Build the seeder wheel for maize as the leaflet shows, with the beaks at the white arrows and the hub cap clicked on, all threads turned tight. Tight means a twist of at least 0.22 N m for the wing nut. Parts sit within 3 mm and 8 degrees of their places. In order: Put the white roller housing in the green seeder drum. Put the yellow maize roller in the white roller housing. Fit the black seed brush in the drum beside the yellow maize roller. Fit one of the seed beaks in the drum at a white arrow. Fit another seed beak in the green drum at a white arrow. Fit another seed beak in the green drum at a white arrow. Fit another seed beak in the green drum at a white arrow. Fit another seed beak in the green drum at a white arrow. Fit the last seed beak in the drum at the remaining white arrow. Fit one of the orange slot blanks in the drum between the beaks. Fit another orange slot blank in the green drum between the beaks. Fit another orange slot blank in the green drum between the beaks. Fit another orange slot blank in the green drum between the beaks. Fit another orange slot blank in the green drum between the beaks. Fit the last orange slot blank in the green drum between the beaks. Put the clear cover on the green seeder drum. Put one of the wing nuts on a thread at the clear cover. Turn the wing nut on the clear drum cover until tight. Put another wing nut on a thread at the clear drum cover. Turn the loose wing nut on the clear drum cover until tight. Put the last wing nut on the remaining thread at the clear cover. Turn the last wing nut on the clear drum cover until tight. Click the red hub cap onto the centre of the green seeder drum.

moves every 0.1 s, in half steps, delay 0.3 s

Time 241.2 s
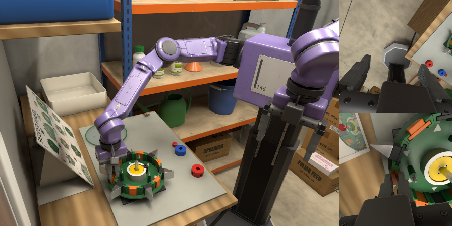C530 R461671421500600500588500548013e501576483 L570589367500600500421500561094e638517413

hold
R500498500
R500492500
R498480509e499478506
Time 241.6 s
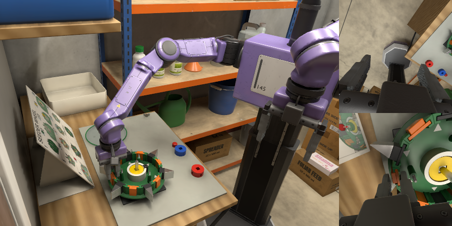C530 R461671421500600500588500548021e501576483 L570589367500600500421500561094e638517413

R493464526500504500500
R484458559500510500500
R475462597500518500500
R466476630500522500523
R462490649500526500500
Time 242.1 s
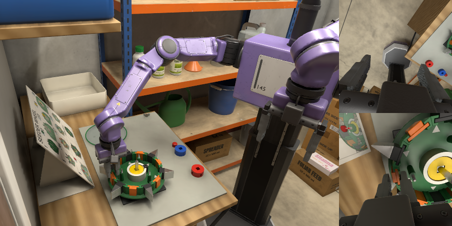C530 R460668423500600500588500547021e500571486 L570589367500600500421500561094e638517413

R459504658502528498500
R460512660502528498500
R458518660502528498500
R460524660502530500500
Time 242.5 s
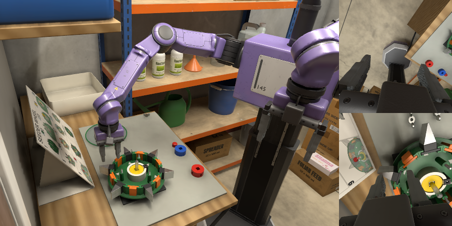C530 R455664442499600500593501536044e497565504 L570589367500600500421500561094e638517413

R460528660502530500500e504514595
R459532658500530500500e509518590
R459536654500528500500
R461538647500528500500
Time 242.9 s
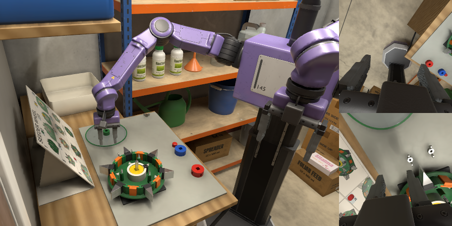C530 R448666467500600500598500521044e496566521 L570589367500600500421500561094e638517413

R466538632502526500500
R472538612502524500500
R479534584502518502500
R485528556
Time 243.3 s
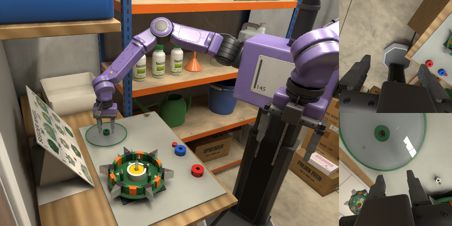C530 R441672492500600499600500505044e498570534 L570589367500600500421500561094e639517413

R492520532
R495510513500502500500
hold
hold
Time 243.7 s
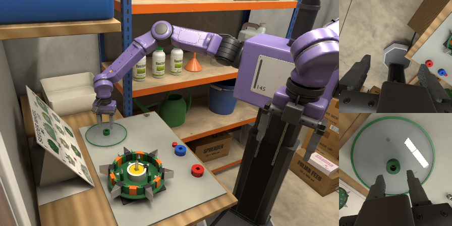C530 R438677505500600500600500496044e499574537 L570589367500600500421500561094e639517413

R500500500
hold
hold
R502504500
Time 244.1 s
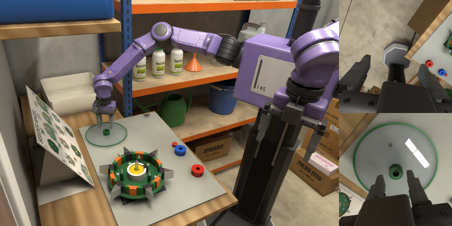C530 R437678506500600500600500495044e498574537 L570589367500600500421500561094e639517413

R502510498
R502520498
R502528498
R500534500
R500536500
R500530500
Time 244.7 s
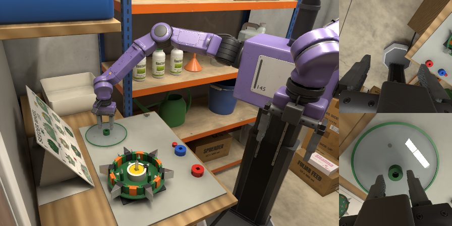C530 R438681506500600500600500495044e498575535 L570589367500600500421500561094e639517413

R500522500
R500512498
R500506500500498502460
R502502500500498500460
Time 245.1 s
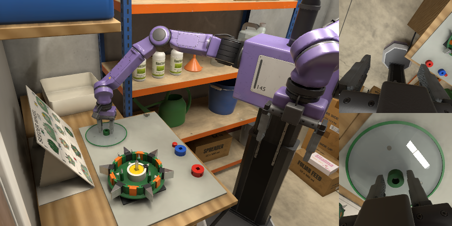C530 R438686506501600500600499495044e497578533 L570589367500600500421500561094e639517413

R502500502500500500468
hold
R500498500
R502488498500500500500
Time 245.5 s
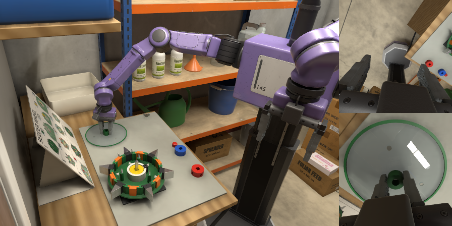C530 R438687506500600500600500496030e497578532 L570589367500600500421500561094e639517413

R503472493
R514446477
R525426456
R544412427
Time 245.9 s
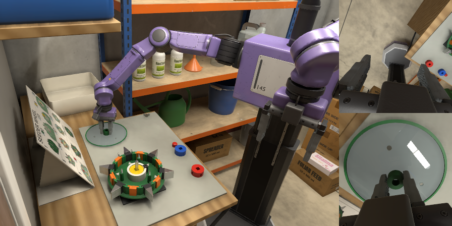C530 R438685506500600500600500496030e497577533 L570589367500600500421500561094e638517413

R558410404e510444508
R568416386e505440487
R572426377
R577436371
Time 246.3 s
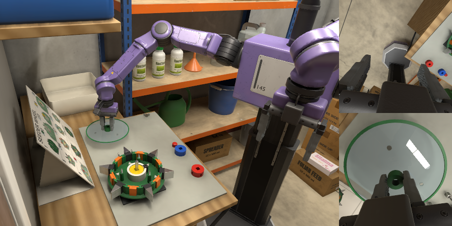C530 R443673496500600500600500496030e499571537 L570588367500600500421500561094e638517413

R578444367
R582452364
R584458364
R583466362
